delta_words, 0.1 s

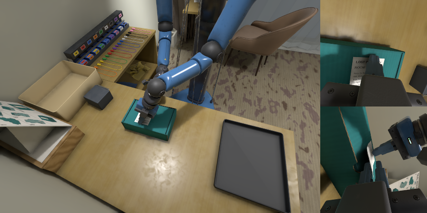R -105 627 478, -32 14 -94, -5 -99 -14, 12. L -146 631 372, -44 89 -14, -87 -38 31, 0. Base. Camera 1543, -6 81 58, 100 8 0

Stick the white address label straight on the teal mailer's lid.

R left 1 up 4 away 12 tipaway 2 cw 1 tipright 1 L down 5 tipaway 0 B500500500
